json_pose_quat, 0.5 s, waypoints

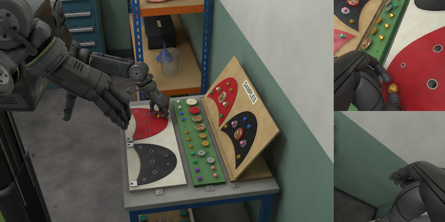R 365 -389 546, 0 0 -100, 100 0 0, 81, tips 13 -10 103, 18 89 104, 3 90 105, -11 90 102, -24 88 86. L 407 305 6, 0 0 -100, -87 49 0, 11, tips 14 -21 91, 15 -53 92, 5 -36 59, -8 -34 53, -18 -33 47. Base. Camera 517 -872 923, -5 80 -60, 100 5 -2
{"right": {"position": [0.365, -0.389, 0.546], "rotation": [0.002, -0.707, -0.708, 0.000], "gripper": 0.081, "thumb": [0.013, -0.010, 0.103], "index": [0.018, 0.089, 0.104], "middle": [0.003, 0.090, 0.105], "ring": [-0.011, 0.090, 0.102], "little": [-0.024, 0.088, 0.086]}, "left": {"position": [0.407, 0.305, 0.006], "rotation": [0.002, -0.504, 0.864, -0.001], "gripper": 0.011, "thumb": [0.014, -0.021, 0.091], "index": [0.015, -0.053, 0.092], "middle": [0.005, -0.036, 0.059], "ring": [-0.008, -0.034, 0.053], "little": [-0.018, -0.033, 0.047]}, "base": [0.000, 0.000, 0.000]}

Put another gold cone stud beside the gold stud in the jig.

{"left": {"position": [0.438, 0.279, 0.040], "rotation": [0.001, -0.491, 0.871, -0.001], "gripper": 0.018, "thumb": [0.014, -0.017, 0.090], "index": [0.014, -0.061, 0.091], "middle": [0.005, -0.036, 0.062], "ring": [-0.008, -0.034, 0.055], "little": [-0.018, -0.033, 0.049]}}
